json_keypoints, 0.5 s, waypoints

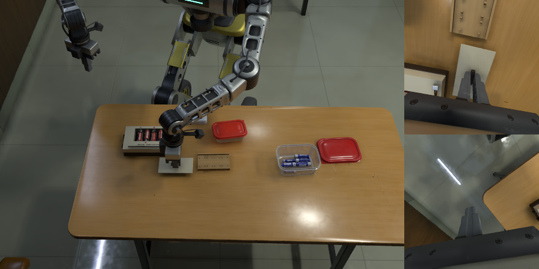R 379 -310 677, 0 0 -100, 11 99 0, 0. L 580 117 551, 0 0 -100, 94 34 0, 7. Base. Camera 1350 530 1755, -59 -24 -77, -36 93 -1
{"right": {"points": [379.7, -310.0, 796.8, 378.4, -320.2, 676.8, 380.5, -300.3, 676.8]}, "left": {"points": [579.8, 116.7, 671.4, 592.3, 121.4, 551.4, 567.1, 112.3, 551.4]}, "base": [0.0, 0.0, 0.000]}

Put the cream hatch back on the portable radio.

{"right": {"points": [379.5, -310.0, 796.7, 378.0, -320.4, 676.7, 380.2, -300.1, 676.7]}, "left": {"points": [562.9, 60.4, 742.5, 571.6, 63.5, 622.4, 552.8, 56.5, 622.6]}, "base": [-0.2, 0.0, 0.000]}
